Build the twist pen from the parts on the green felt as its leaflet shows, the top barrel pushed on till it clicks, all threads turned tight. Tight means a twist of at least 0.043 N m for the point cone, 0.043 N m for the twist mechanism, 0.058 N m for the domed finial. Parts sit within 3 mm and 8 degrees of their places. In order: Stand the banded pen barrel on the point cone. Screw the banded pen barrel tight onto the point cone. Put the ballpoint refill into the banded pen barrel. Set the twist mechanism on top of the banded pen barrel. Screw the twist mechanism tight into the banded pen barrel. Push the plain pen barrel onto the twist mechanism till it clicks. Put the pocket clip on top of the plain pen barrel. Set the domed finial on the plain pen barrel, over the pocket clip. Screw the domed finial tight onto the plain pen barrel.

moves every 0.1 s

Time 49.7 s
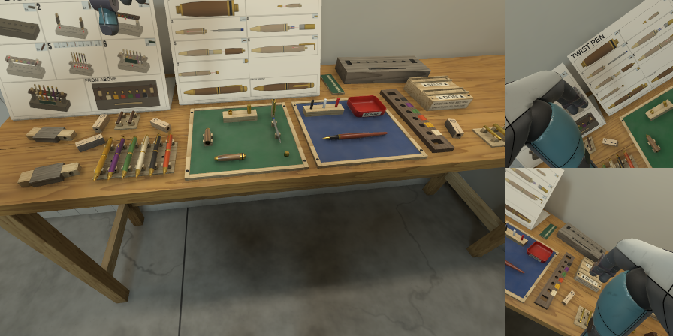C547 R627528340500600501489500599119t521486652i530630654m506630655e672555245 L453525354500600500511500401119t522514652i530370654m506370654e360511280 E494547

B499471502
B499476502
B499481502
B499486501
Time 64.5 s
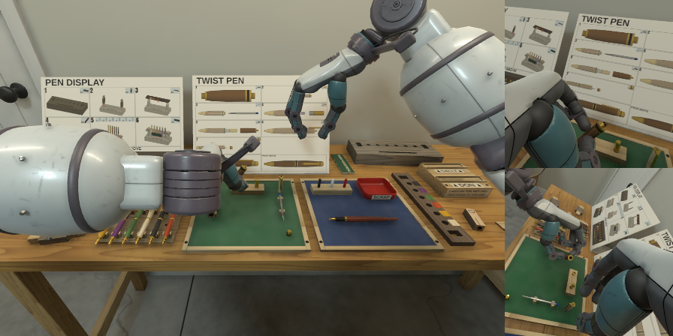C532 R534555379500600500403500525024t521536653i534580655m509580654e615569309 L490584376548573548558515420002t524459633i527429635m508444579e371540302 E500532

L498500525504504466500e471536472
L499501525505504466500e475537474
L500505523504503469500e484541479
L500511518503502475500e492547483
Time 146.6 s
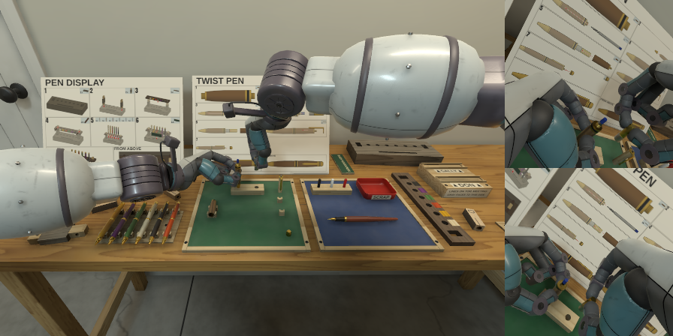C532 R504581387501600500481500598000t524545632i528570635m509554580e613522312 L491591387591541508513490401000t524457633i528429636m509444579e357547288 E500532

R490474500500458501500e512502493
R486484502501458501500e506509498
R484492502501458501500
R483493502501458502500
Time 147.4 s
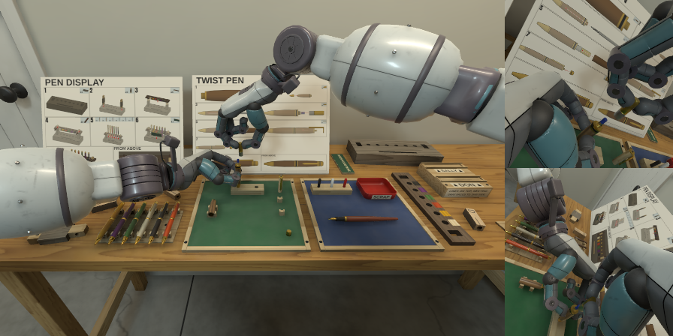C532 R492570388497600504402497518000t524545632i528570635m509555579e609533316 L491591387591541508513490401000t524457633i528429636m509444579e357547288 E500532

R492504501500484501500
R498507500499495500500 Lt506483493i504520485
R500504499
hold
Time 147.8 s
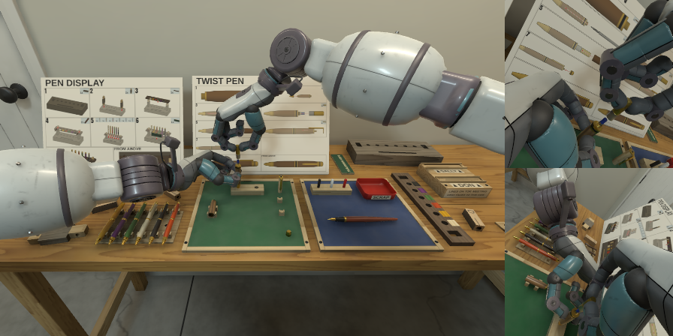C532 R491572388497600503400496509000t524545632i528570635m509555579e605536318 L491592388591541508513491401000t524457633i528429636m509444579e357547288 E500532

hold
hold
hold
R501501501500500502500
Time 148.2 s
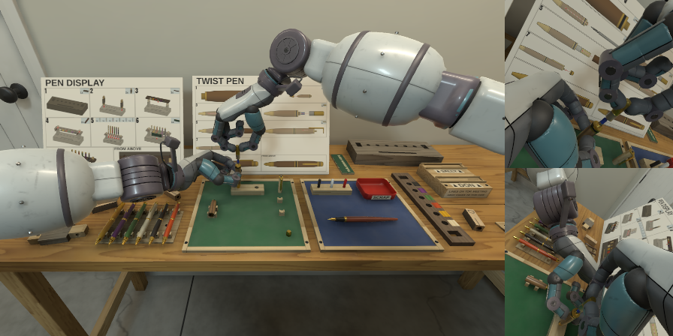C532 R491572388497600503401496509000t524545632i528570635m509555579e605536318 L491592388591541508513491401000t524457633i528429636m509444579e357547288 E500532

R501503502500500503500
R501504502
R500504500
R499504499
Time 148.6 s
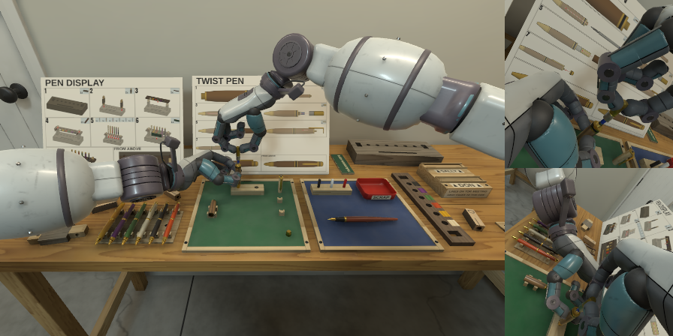C532 R491574388494600503401494509000t524545632i528570635m509555579e606538318 L491592388591541508513491401000t524458633i528429636m509444579e357547288 E500532

R499504499
R500502500
hold
R500500500
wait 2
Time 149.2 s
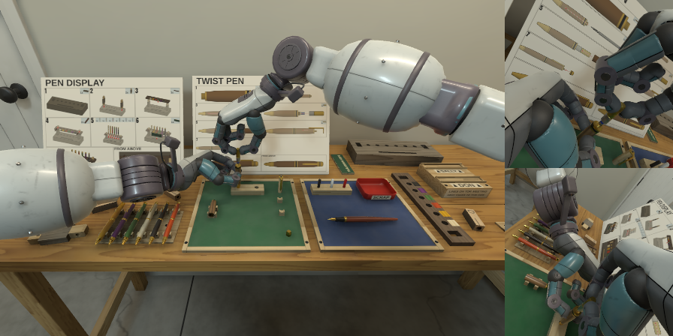C532 R491575388494600503401494509000t524545632i528570635m509555579e606539318 L491592388591541508513491401000t524458633i528429636m509444579e357547288 E500532

R500502500501500501500
R500504500
R500505500500500501500
R499504500
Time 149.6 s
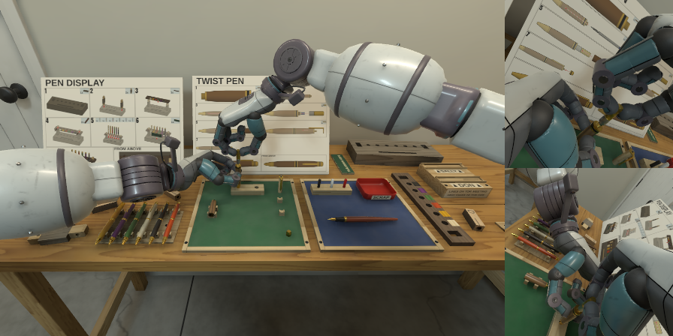C532 R491576388493600504401493509000t524545632i528570635m509555579e606540317 L491592388591541508513491401000t524458633i528429636m509444579e357547288 E500532

R499504500
hold
R500502499
hold
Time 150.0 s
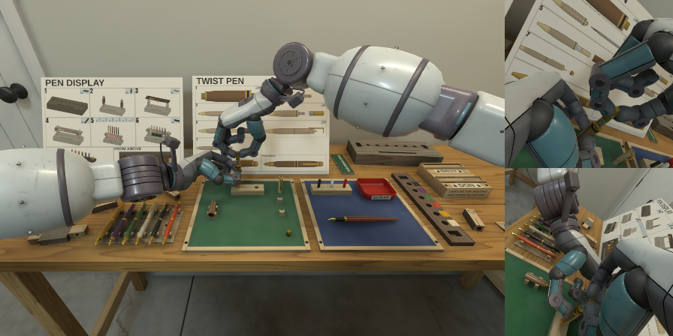C532 R491577388493600504401492509000t524545632i528570635m509555579e606541317 L491592388591541508513491401000t525457633i528429636m509444579e357547288 E500532

R500501500
Rt502507498m500501499
hold
R500501500500507500500e506493497
R501501499500521500500
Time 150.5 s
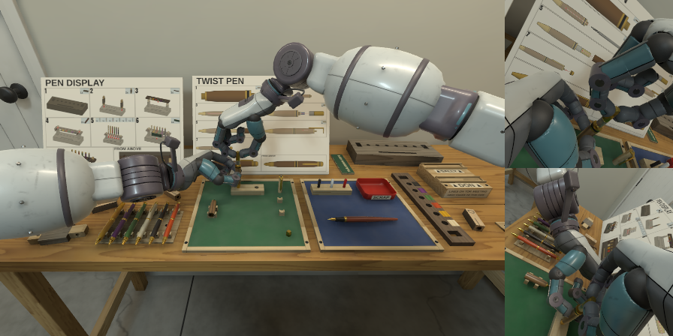C532 R491577388493600504401492512000t525545632i528570635m509556578e607540317 L491592388591541508513491401000t525457633i528429636m509444579e357547288 E500532

R502501499500532500500
R503501499501536500500
R502501499501536500500e512473491
R501501499501536500500e505479495
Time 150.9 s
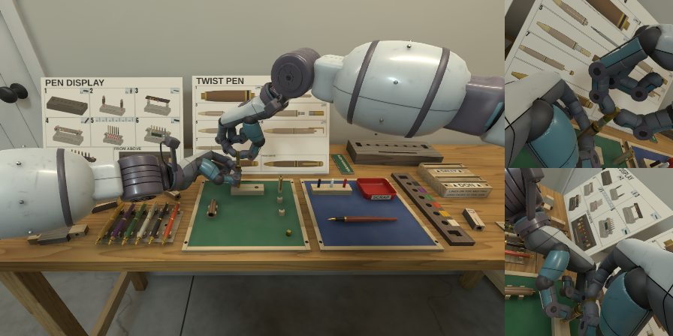C532 R492577388495600506413493550000t525545632i528570635m509556578e613531313 L491591388591541508513491401000t525457633i528429636m509444579e357547288 E500532

R501500499500536500500
R501500499500537500500
R501500499500538499500
R500501498499543499500e475484511
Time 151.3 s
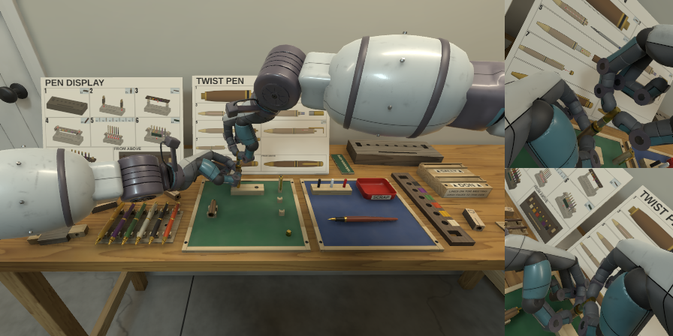C532 R492577388498600506454494588000t525545632i528570635m509556578e611525314 L491591388591541508513491401000t525457633i528429636m509444579e357547288 E500532

R500501498499549499500
R499500497498554499500e455482518
R499501497498557499500
R498501497498560500500e440489520
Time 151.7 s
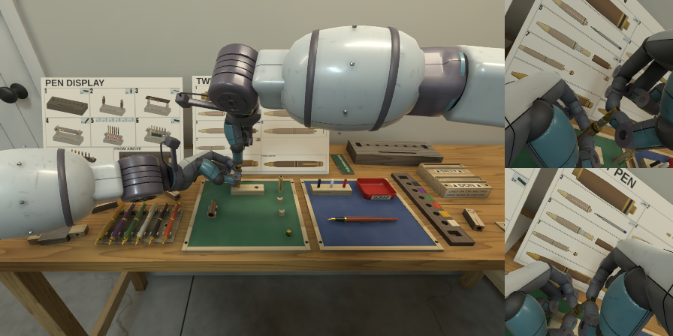C532 R493577387500600503513497599000t525545633i528570635m509556578e595520320 L491592388591541508513491401000t525457633i528429636m509444579e357547288 E500532

R498501497498561500500e434480516 Le500499500
R497501497498561500500e429460508
R497501497498560499500e429453501
R497500497499555499500e436465499
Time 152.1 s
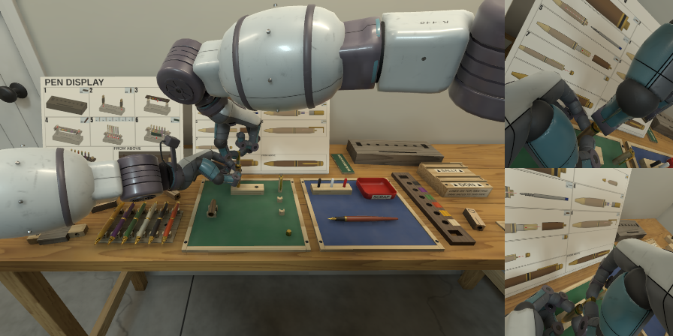C532 R492577386499600501588500548000t525545632i528570635m509556578e570507324 L491591388591541508513491401000t525457633i528429636m509444579e357547288 E500532

R498500498499546499500e447477498
R499501500499530499500e466486497
R499500500499514499500
hold
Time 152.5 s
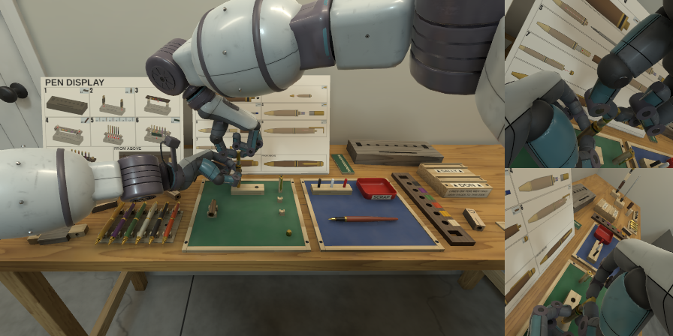C532 R492577385500600501600500505000t525545633i528570635m509556578e556501323 L491591387591541508513491401000t525458633i528429636m509444579e357547288 E500532

hold
Rt502505498i501494497
Rt500501499i500498499
Rt500499500i500501500
hold
Rt500499500i500501500
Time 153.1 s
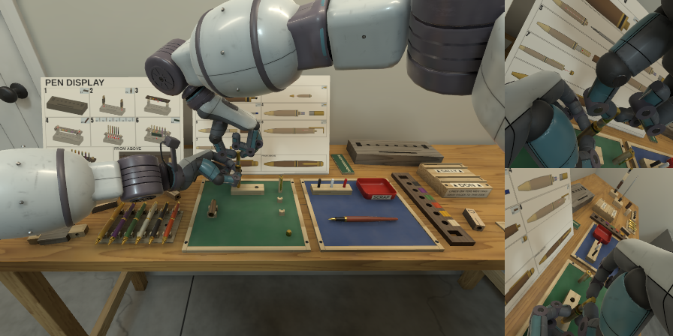C532 R492577385500600500600500504000t524543633i528571635m509556578e555501323 L491591388591541508513491401001t525458633i528429636m509444579e357547288 E500532

Ri500501500
Rt500497500i499503500
Rt500494501i499508500m500499505
Ri499506500m500499507
Rt500498500i499503500m500500507
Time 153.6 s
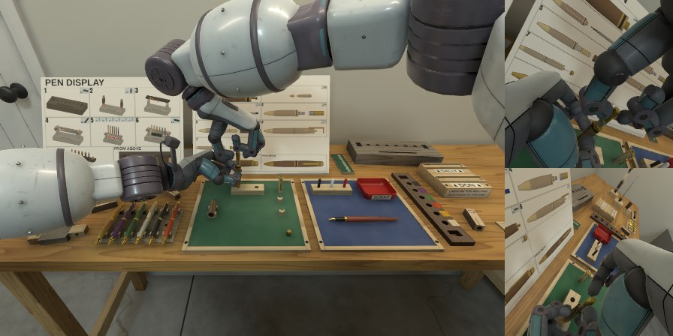C532 R492577385500600500600500504009t524537633i527578635m509555584e555501323 L491591388591541508513491401000t525458633i528429636m509444579e357547288 E500532

R500500500500497500500m500500508
R500500500500486500500m500500507
R501499500500471500500m500499505e521487494
R501499501500456501500m500500503
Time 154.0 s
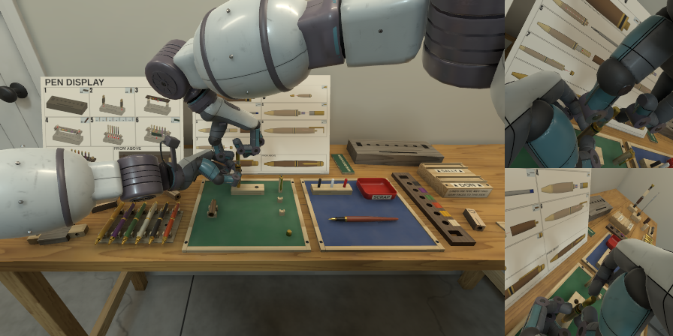C532 R492577385501600500595499530008t524538633i526578635m509554592e559499322 L491591387591541508513491401000t525458633i528429636m509444579e357547288 E500532

R502498501500447501500e547485489
R502499501500442501500e556489487
R502499501500441501500
R501499501500441501500e561504486
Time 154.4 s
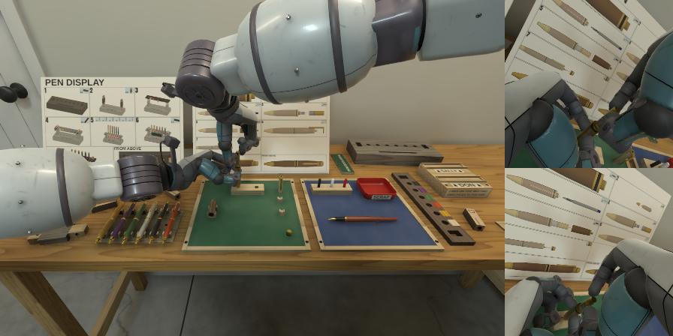C532 R492577386501600499554500584008t524538633i526578635m509555593e579495318 L491591388591541508513491401001t525458633i528429636m509444579e357547288 E500532

R501499502500442501500
R501499502500446502500e555515486
R501500502500450502500e545513487
R500500502500455502500e535512489
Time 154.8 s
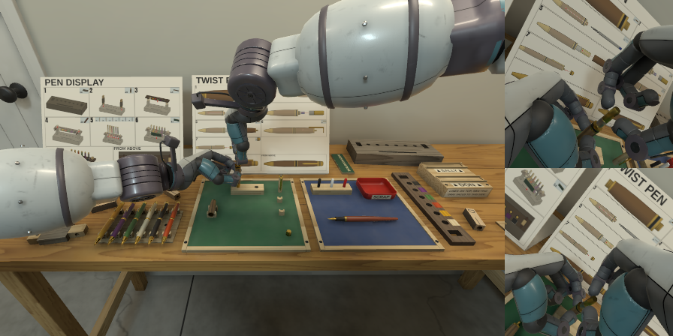C532 R492577386502600500483501598008t524538633i526578635m509555593e598499312 L491591387591541508513491401000t525458633i528429636m509444579e357547288 E500532

R500499502500460502500
R500500502499463502500
R500500502499463502500e516526501
R500500502499464501500e511534505
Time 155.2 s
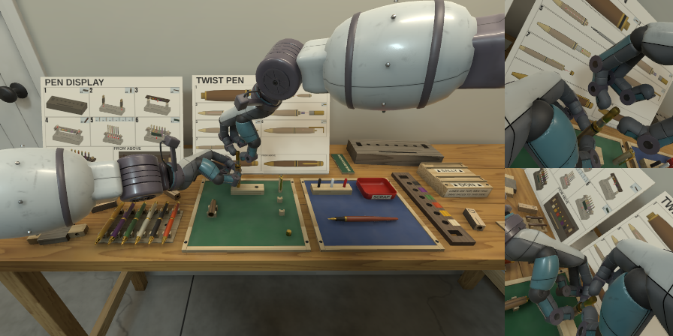C532 R492577387501600500434500575008t524538633i526578635m509555593e607507311 L491591387591541508513491401001t525458633i528429636m509444579e357547288 E500532

R499500501499464501500e508551509 Le500498500
R499501500499464501500e502567514
R499501501499461501500e491571516
R499501501499459501500e478571518
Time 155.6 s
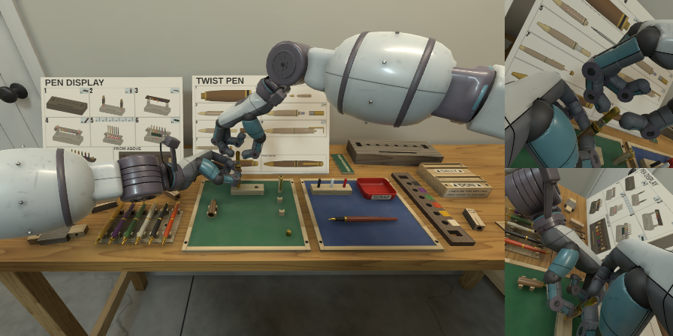C532 R492577387501600501406500534008t524538633i526578635m509555593e608530316 L491591388591541508513491401000t525458633i528429636m509444579e357547288 E500532

R498501500499458501500e467564518 L499500499500500500500
R499502500498461500500
R499501500499469499500
R499499499499483499500
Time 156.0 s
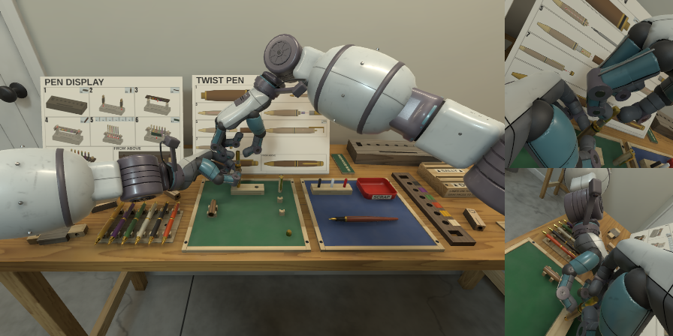C532 R492577387499600501402500482008t524538633i526578635m509555593e596546321 L491591387591541508513491401000t525458633i528429636m509444579e357547288 E500532

L500500498
Lt505483494i504521484
hold
hold
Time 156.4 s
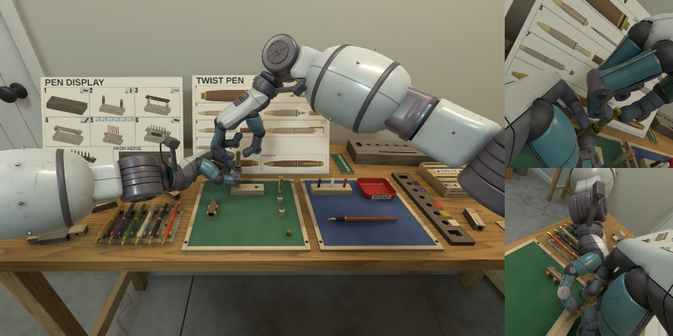C532 R491577387500600500403500478008t524538633i526578635m509555593e594547322 L491591387591541508513491401001t525458634i528430636m509444579e357548288 E500532

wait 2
R500500500
Rt500501500i500499500
Rt500505500i500495500
hold
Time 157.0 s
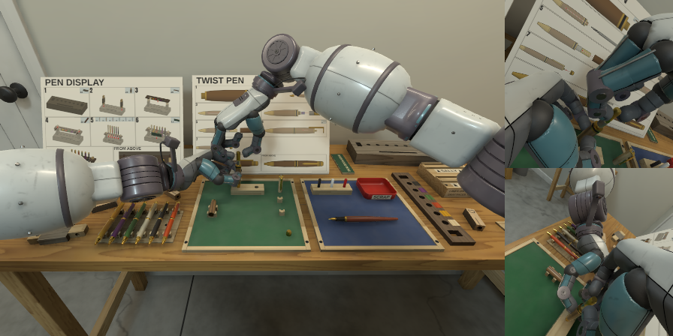C532 R491577387500600500403500478006t524540633i526576635m509555593e594547322 L491591387591541508513491401001t525458634i528430636m509444579e357548288 E500532

R499500499i501495500
Rt500502500i501495500
Rt500502500i501495500
Rt500498500i499500500
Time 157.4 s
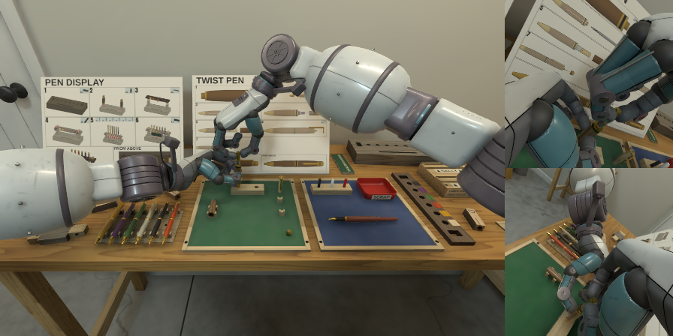C532 R491577387500600500403500478000t524543633i527571636m509555593e594547322 L491591387591541508513491401001t525458634i528430636m509444579e357548288 E500532

Rt500502499i500498498m500500499
R501500500500502500500t501506497i501494496m500499496
R501500500500512500500t501509496i502492496
R501499500500525500500m500500496
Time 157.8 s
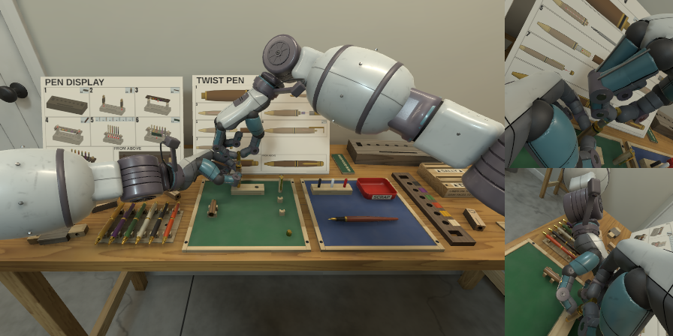C532 R491577387500600500401500488000t524544632i528570635m509554589e596547322 L491591387591541508513491401001t525458634i528430636m509444579e357548288 E500532

R501499500501536500500t501509496i501491496m500500496e532486487
R502499499501541500500i501491496m500500496
R502499499501543500500m500500496e531476485
R501500499501542501500m500500496
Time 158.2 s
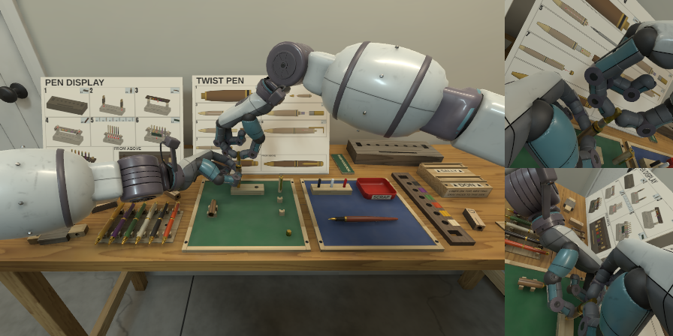C532 R492577387501600500409501542000t524544633i527570635m509554584e607540317 L491591387591541508513491401001t525458634i528430636m509444579e357547288 E500532

R500500499501541501500e515473491
R501499499501540500500m500500496e507470494
R501499498501540500500
R500499499501541500500e490478503
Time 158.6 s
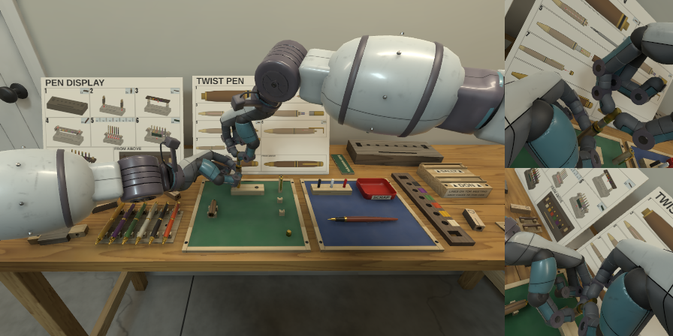C532 R492577387500600500439500579000t524544633i527570635m509554580e610530315 L491591387591541508513491401001t525458634i528430636m509444579e357548288 E500532

R500500499500544500500m500502499
R499500499500548499500e473481511
R499500498500551499500
R498499498501554498500e453482517
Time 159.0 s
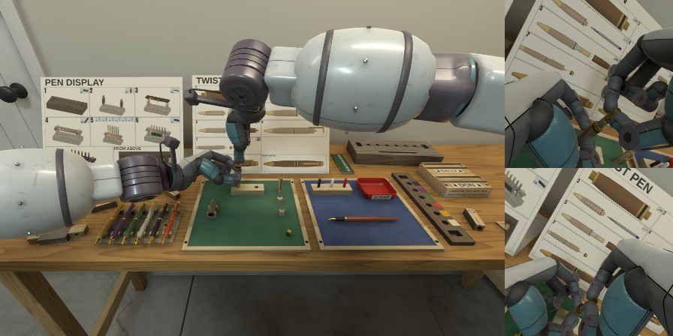C532 R492577386498600499499501600000t524544633i527570635m509556579e601524318 L491591387591541508513491401001t525458634i528430636m509444579e357548288 E500532

R498500498500557498500
R497500498500559498500e438478517
R497501498500559498500e433459509 Lt505482492
R498499498500559497500e430450503
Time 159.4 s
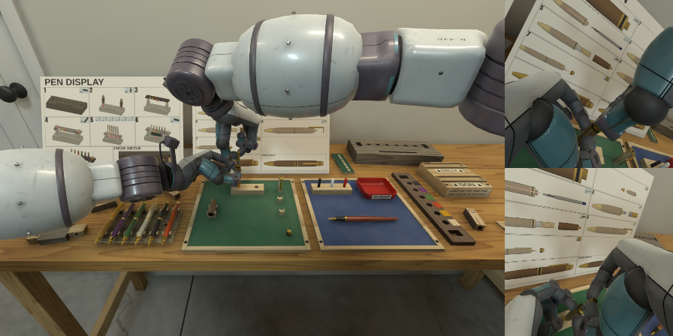C532 R492577386498600500577501564000t524544632i527570635m509556579e580515324 L491591387591541508513491401001t525458634i528430635m509444579e356547288 E500532

R498499498500557497500e429453498
R499499499500550498500e443472498
R499499500500538499500e459485498
R500499500499522499500
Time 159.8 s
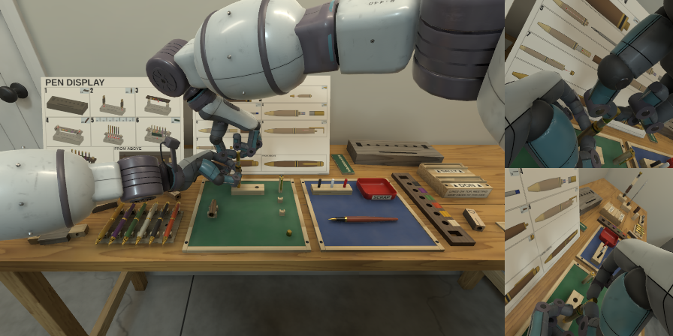C532 R492578386499600501599501511000t524544632i527570635m509556579e558503323 L491592387591540508513491401001t525458634i528430635m509444579e357548288 E500532

hold
hold
hold
R499499500
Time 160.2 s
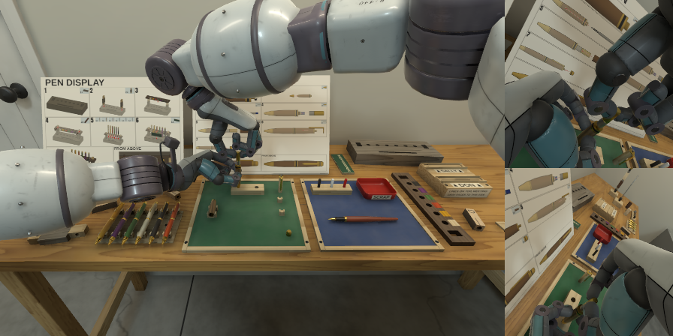C532 R492577386500600500600500504000t524545632i527570635m509556579e555503323 L491591387591541508513491401001t525458634i528430635m509444579e357548288 E500532

Rt501506498i501494497
Rt500502499i500498499
Rt500499500i500501500
hold
Rt500499500i500501500
Rt500499500
Rt500496500i499503500
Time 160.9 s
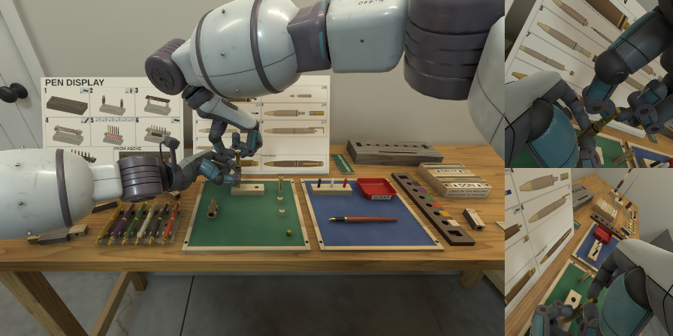C532 R491577386500600500600500504001t524542633i527572636m509556579e555503323 L491591387591541508513491401001t525458634i528430635m509444579e357548288 E500532

Rt500494500i499508499m500499505
Rm500498509
Rt500499501i499504500m500498509
R500500500500497500500i500500501m500500507
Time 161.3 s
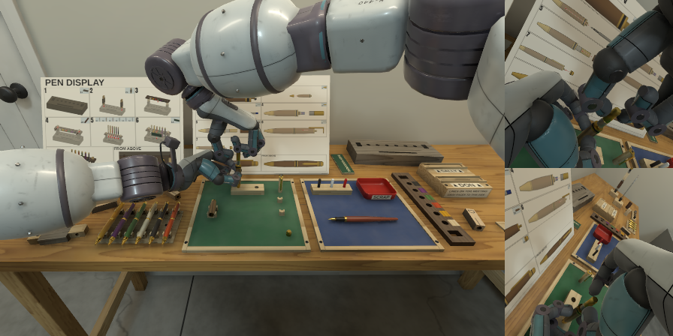C532 R491577386500600500600500504008t524538633i526579635m509554588e555503323 L491591387591541508513491401001t525458634i528430635m509444579e357548288 E500532

R500500500500485500500i500499500m500500505
R501499500500471500500e522487494
R502499500500457501500m500500502
R502499500500447501500e546484489
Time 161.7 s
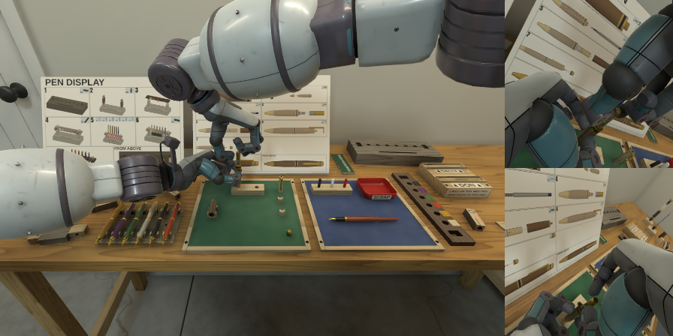C532 R492577386500600499588500547007t524538633i526578635m509554592e563499322 L491591387591541508513491401001t525458634i528430635m509444579e357547288 E500532

R502500500500442501500
R502499500500441501500e559495486
R502500501500441501500
R501499501500442501500e561510485
